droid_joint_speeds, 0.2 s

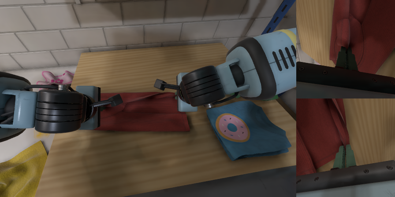R joints 140 38 -118 131 -125 75 17, 497 -168 867, 56 -8 -82, 82 -11 57, 5. L joints 129 37 -106 132 49 -78 4, 487 108 873, 60 -9 -80, -79 12 -61, 3. Torso joints 344. Base. Head -9 52. Camera 210 -11 1238, 61 -9 -78, -15 -99 0

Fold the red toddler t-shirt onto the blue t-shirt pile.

[0.00, 0.00, 0.00, 0.03, -0.01, 0.02, 0.03, 0.94, 0.00, 0.01, 0.00, 0.04, 0.00, -0.02, 0.02, 1.00, 0.000, 0.000, 0.000, 0.00, 0.00, 0.00]
